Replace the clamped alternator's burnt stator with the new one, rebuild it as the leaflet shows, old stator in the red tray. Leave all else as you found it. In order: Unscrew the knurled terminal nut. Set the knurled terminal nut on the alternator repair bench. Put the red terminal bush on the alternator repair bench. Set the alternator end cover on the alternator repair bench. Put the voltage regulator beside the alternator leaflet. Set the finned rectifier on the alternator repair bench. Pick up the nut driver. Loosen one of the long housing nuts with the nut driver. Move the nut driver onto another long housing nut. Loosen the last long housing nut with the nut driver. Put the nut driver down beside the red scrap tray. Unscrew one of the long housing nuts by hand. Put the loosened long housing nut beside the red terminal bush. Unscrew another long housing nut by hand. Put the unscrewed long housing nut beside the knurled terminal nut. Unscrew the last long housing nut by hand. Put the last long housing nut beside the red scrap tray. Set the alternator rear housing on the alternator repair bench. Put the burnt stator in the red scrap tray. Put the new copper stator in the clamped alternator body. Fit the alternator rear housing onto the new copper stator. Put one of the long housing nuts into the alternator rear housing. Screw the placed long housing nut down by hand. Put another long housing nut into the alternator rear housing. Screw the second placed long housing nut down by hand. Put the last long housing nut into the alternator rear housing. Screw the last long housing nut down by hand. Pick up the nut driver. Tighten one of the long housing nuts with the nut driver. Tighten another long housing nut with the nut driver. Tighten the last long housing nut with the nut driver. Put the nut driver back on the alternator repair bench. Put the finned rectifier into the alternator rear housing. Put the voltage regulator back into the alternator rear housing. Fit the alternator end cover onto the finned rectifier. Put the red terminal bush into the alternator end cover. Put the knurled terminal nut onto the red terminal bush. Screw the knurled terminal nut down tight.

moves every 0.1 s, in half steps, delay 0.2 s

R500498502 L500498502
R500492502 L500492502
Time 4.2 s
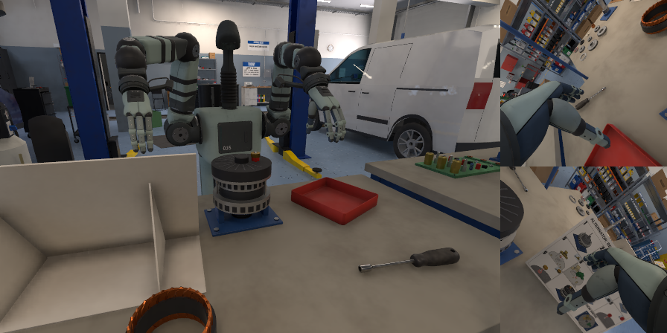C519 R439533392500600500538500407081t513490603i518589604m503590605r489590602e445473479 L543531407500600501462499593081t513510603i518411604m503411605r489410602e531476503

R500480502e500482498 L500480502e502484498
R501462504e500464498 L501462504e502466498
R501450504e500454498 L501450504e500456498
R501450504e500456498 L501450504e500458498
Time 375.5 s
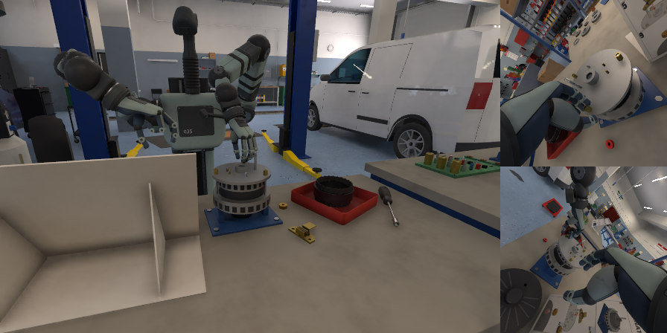C519 R443535401521598504596479520053t513507604i520572605m506572606r492534555e367490451 L491554431500600500440500580020t512476604i517444606m503442606r489444602e504471502

L547498488i500499500r501504500
L558500502
L544500515
L531498522
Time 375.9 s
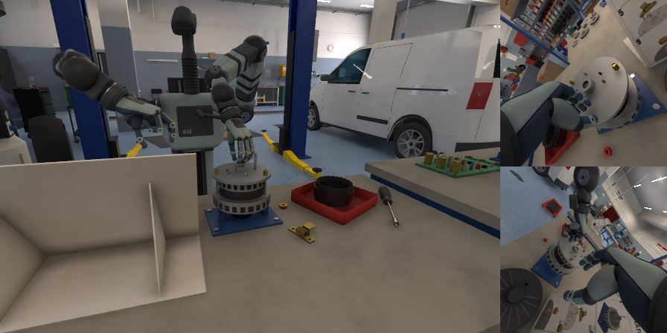C519 R442535401521598504596479520053t513507604i520572605m506572606r492534555e366490451 L491554427500600500440499580018t513476604i518446605m503446605r489444602e504472500

L530498525
L526500517
Lt495495499
Lt499498500
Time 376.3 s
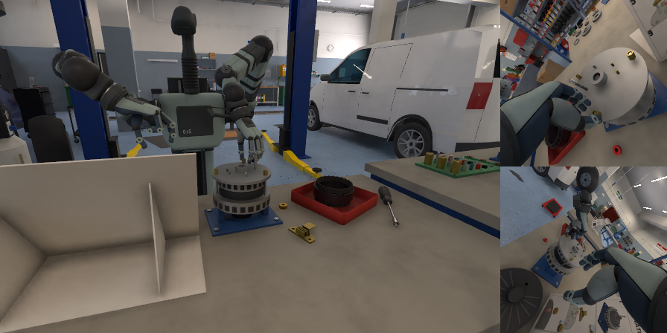C519 R441535401521598504596478520053t513507604i520572605m506572606r492534555e366490451 L498554430499600500440499580022t516480605i518445606m503446605r489445602e509471504

hold
Lt501501500
hold
L499498504
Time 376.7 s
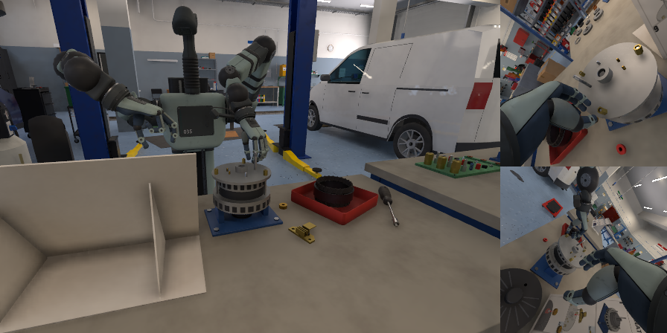C519 R442535401521598504596479520053t513507604i520572605m506572606r492534555e367490451 L500554431499600500440499580017t512475605i518445606m503446605r489445602e510471505

hold
hold
hold
L486498521e500500502
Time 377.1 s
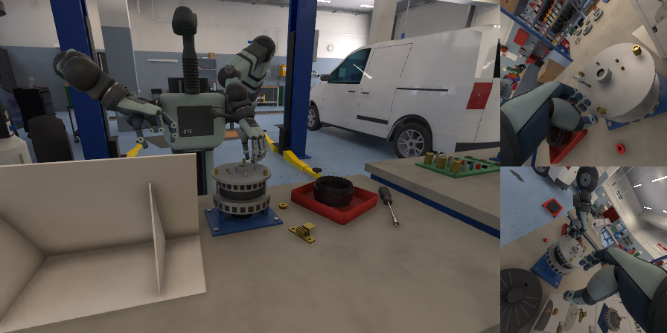C519 R442535401521598504596479520053t513507604i520572605m506572606r492534555e367490451 L499554431499600500440499580018t513476604i518445606m503446605r489445602e510471505

L473498536
L466498521
L466498495
L465500479i500501500
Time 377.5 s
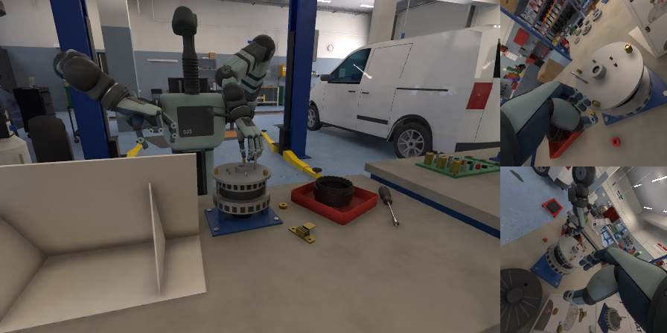C519 R442535401521598504596479520053t513507604i520572605m506572606r492534555e367490451 L496554435499600500440500580018t513476604i518445606m503446605r489445602e510470506

L457500472i501504499
L460500475i500507499
L465498477i500503499
L505498483i499500500
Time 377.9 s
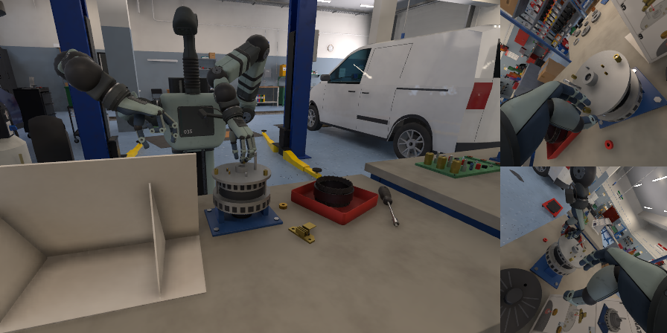C519 R443535401521598504596479520053t513507604i520572605m506572606r492534555e367490451 L490554431500600500440500580021t513476604i518445605m503441607r489445602e504471502

L545502489i500499500r501504499
L557500500
L544500514
L531498522
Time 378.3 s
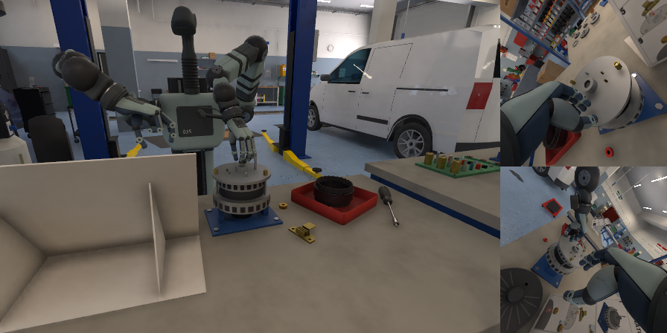C519 R441535401521598504596479520053t513507604i520572605m506572606r492534555e366490451 L491554427500600500440499580018t513476604i517446605m503446605r489445602e504472500

L526498527t496498500r500499500
L512500538t494497500
L486500540t496496499
L469498519t499499500
